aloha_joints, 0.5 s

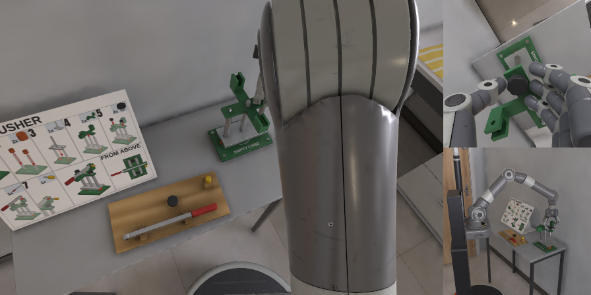R joints -19 41 -31 85 3 71 152, 680 -23 223, 0 0 -100, -99 16 0, 36, tips 0 -29 176, 30 26 177, 0 30 179, -30 25 177. Torso joints 787. Base. Camera 169 170 804, 49 -8 -87, -4 -100 7
[-0.326, 0.714, -0.540, 1.486, 0.061, 1.232, 2.652, 0.23, 0.000, -0.029, 0.176, 0.030, 0.026, 0.177, 0.000, 0.030, 0.179, -0.030, 0.025, 0.177, 0.787, 0.000, 0.000, 0.000]

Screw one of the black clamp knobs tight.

[-0.320, 0.709, -0.530, 1.488, 0.053, 1.230, 2.617, 0.28, 0.000, -0.034, 0.176, 0.030, 0.031, 0.178, 0.000, 0.032, 0.179, -0.030, 0.031, 0.178, 0.787, 0.000, 0.000, 0.000]
